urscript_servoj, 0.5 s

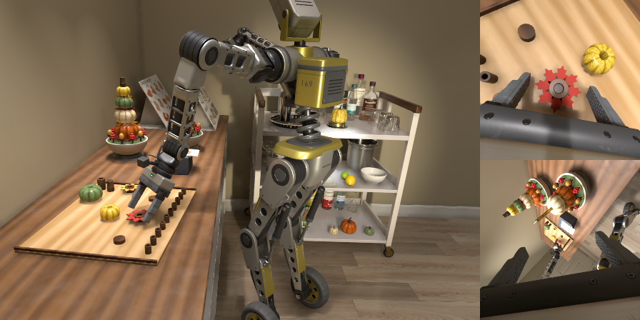R joints 86 25 -56 53 -66 96 -133, 557 -97 395, -12 75 -65, -26 -65 -71, 110. L joints 44 109 -120 105 6 -35 153, 73 661 37, 6 58 -81, 99 -10 0, 93. Torso joints 438. Base. Camera -742 1089 520, 66 -67 -34, -71 -71 4
servoj([1.5045, 0.4408, -0.9710, 0.9204, -1.1451, 1.6774, -2.3265]) # right
rq_move(0) # right
servoj([0.7700, 1.9076, -2.0873, 1.8256, 0.1107, -0.6082, 2.6724]) # left
rq_move(40) # left
set_torso([0.438])
set_base([0.000, 0.000, 0.0000])

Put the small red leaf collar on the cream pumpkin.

servoj([0.7826, 1.8801, -2.1149, 1.8053, 0.0914, -0.6125, 2.7037]) # left
rq_move(98) # left
set_base([0.000, 0.000, -0.0001])
